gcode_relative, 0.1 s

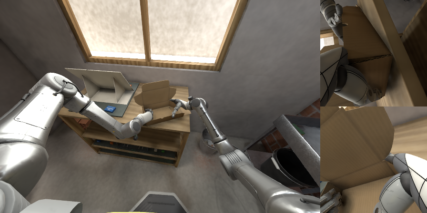R 677 -20 833, -30 85 -43, 95 24 -18, 104, tips 6 -37 117, 23 137 117, 7 134 120, -11 137 115. L 634 147 809, 78 38 -50, -44 90 0, 16, tips 17 -40 135, 24 -70 134, 6 -73 134, -11 -70 131. Base. Head 3 45. Camera 131 3 1396, 71 4 -70, 6 -100 0

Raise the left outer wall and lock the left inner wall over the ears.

T2 G91 G1 X0.0 Y0.0 Z0.0 A0.0 B0.0 C0.0 S31.5
T2 M100 (thumb) -0.1 4.8 0.9
T2 M100 (index) 0.2 -1.5 0.3
T2 M100 (middle) 0.0 -0.2 1.0
T2 M100 (ring) 0.0 -1.7 0.0
